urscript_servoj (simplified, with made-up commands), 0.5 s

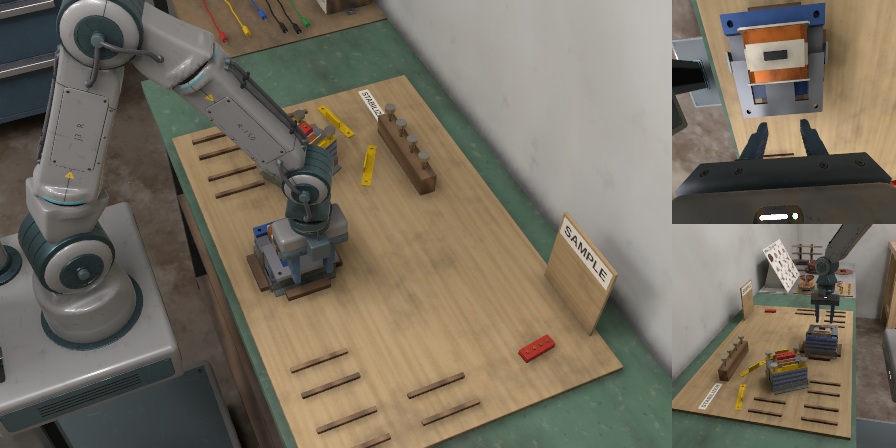R joints -11 16 -29 130 13 37 62, 414 -93 101, 0 0 -100, 100 0 0, 46. Torso joints 457. Base. Camera 144 -849 1138, 25 61 -76, 92 -39 -1
servoj([-0.1968, 0.2823, -0.5100, 2.2655, 0.2325, 0.6440, 1.0898])
rq_move(149)
set_torso([0.457])
set_base([0.000, 0.000, 0.0000])

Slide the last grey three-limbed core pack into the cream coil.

servoj([-0.2147, 0.3171, -0.4850, 2.2904, 0.2656, 0.5874, 1.1014])
set_base([0.000, 0.000, 0.0002])
